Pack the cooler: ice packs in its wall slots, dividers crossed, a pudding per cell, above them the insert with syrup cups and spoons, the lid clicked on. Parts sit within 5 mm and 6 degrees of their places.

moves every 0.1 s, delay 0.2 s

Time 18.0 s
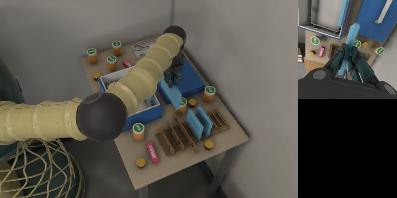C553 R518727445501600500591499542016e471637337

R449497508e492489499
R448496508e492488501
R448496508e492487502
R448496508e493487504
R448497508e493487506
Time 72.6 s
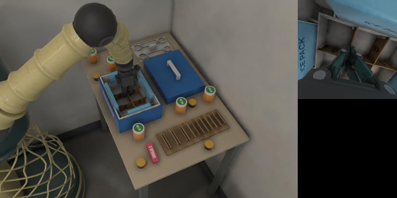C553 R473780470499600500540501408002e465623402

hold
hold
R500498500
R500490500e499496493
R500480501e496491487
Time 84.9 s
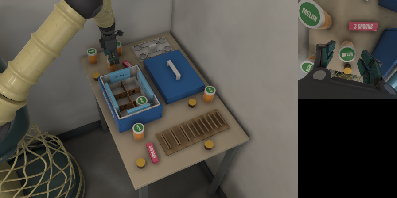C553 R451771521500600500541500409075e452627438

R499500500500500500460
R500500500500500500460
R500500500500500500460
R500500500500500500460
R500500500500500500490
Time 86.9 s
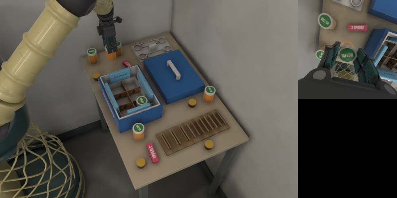C553 R453742518500600500541500409051e449613421

R529490460e511494459
R529496458e512497460
R529496458e510498460
R528496459e509499461
R526499461e508501464
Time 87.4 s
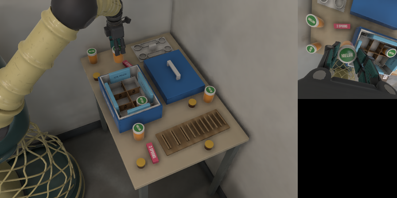C553 R466736499500600500541501409051e454610398

R522506469e508504474
R516516477
R508528488
R503534497
R500530501e509512514
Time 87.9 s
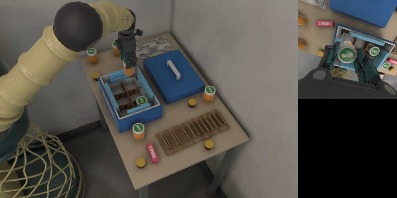C553 R478741481499600500541501409051e459613387

R499520501
R499509499
hold
R499499501
hold
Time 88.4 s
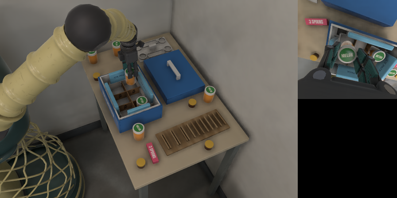C553 R478753481500600500541500409051e462616391

hold
hold
R500504500
R500509501500501500500
R499511501
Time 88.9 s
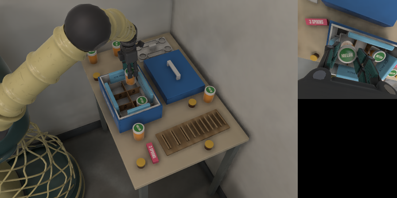C553 R478753481500600500541500409051e462617392

R499511501
R499510501
R500509500
R500512500e505507505
R499516500e506509507
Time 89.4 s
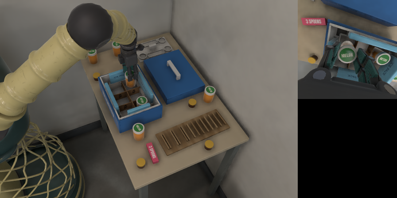C553 R478759482500600500540500408051e463619395

R499517500
R500515500
R500510500
R500507500
hold
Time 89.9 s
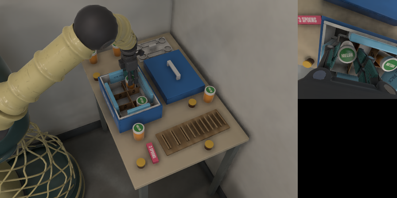C553 R478768482500600500540500408051e466623400

R499501500
hold
hold
R500501500500500500510
R500501500500500500504
hold
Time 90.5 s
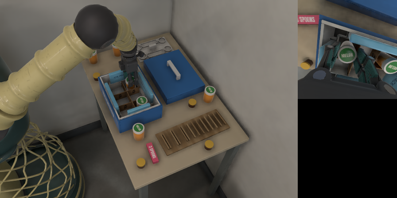C553 R478769482500600500540500408051e465623400

hold
R499495501
R499486500
R499474500e495491485
R500464500e494487480
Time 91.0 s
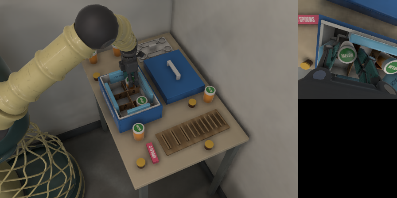C553 R478767482500600500540500408055e465622399

R506464499e495489480
R516473498e499495482
R528487496499500501520
R539498495
R546505494
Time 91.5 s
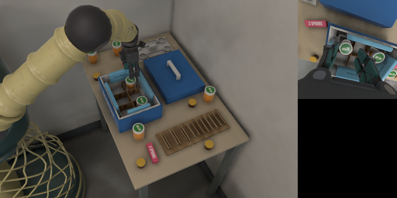C553 R483751481500600500540500409055e464618389

R549507493e517521491
R550507492e517522491
R551507492e515521494
R551507493e514521497
R550507493e514522498
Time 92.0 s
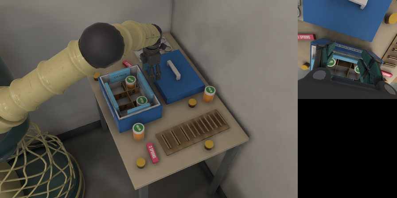C553 R509754477499600500540500409075e473630385

R550506493e513522500
R550506493e512523502
R550507493e512525504
R550507494e512526506
R551507494e511526508
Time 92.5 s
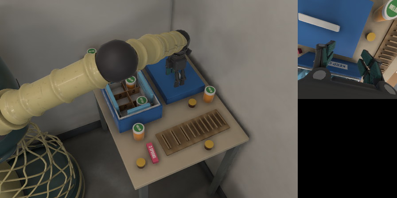C553 R540758472498600500540500409075e480644385

R551507494500500498500e511528510
R549506494
R547506494
R539505496
R527503497
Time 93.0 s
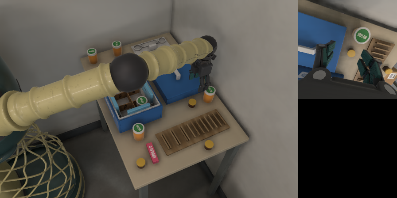C553 R565762468499600500540500408075e487660391

R515501499
R505499501
hold
hold
hold
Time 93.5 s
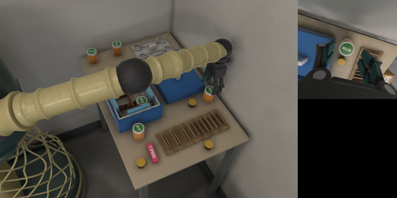C553 R576763467499600500540500408075e488666395

R501509501
R501518502
R500521502
R500516501e502510499
R500509500
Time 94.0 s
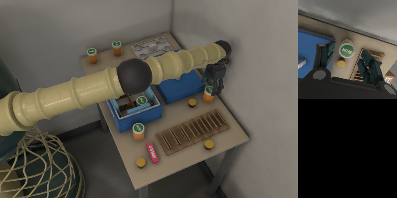C553 R576769467500600500540500408075e489669396

hold
hold
R499499500500500499460
R499499500500500499460
R500499500500500500460
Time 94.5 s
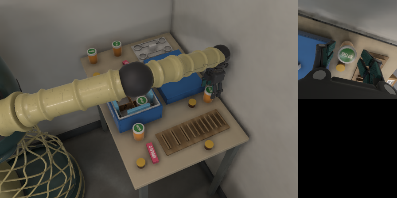C553 R576772467500600500540500408075e489671396

R500499500500500500460
R499500500500500500490
R499500500500500500490
R500500500500500500490
hold
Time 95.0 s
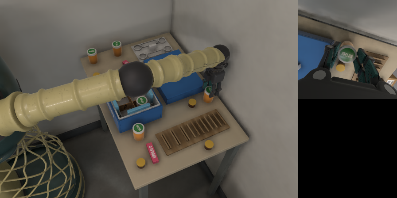C553 R576772467501600500540500408051e489671396

hold
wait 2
R499490500
R499479500
R495465500
R489458498
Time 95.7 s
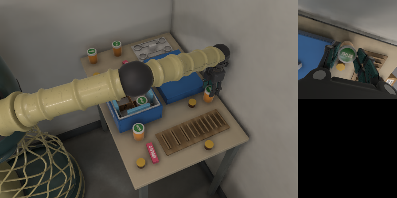C553 R576768467501600500540500408051e489668395

R477459495e492465478
R464467492500500501500
R457477489
R453484489
R451488488e486470469
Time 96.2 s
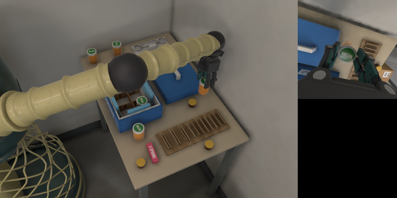C553 R559749463501600500540500408051e483648383

R451487488e486473470
R451487487e485473473
R451487488e483473475
R450488489e483476477
R451488488e482477478
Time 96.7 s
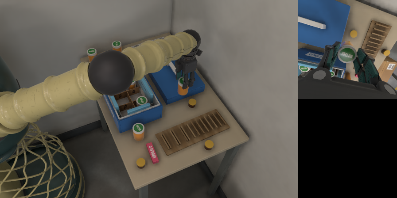C553 R535743457501600500540500408051e474632367

R451487488e482478478
R451487488
R451488488
R451488489e481482481
R451487489e481484480
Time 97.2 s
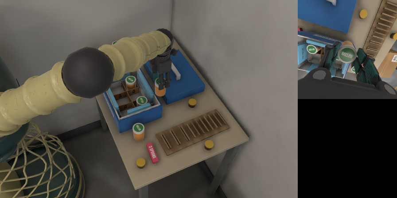C553 R508736450501600500540500408051e463619356

R452488488e480484481
R452491488e481485484
R454497489
R464513492
R475530495e505502507
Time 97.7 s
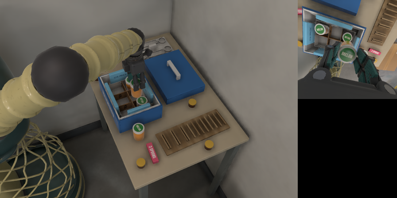C553 R482731444501600500540500408051e452610346

R488541498
R497542499
R499532500
R499520500
R499509500e506506502
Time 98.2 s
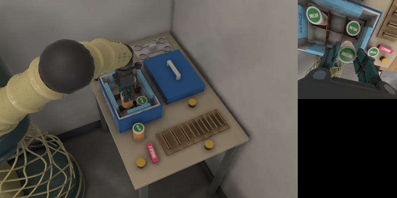C553 R475751443500600500540500408051e457612355

Re503504497
hold
hold
hold
hold
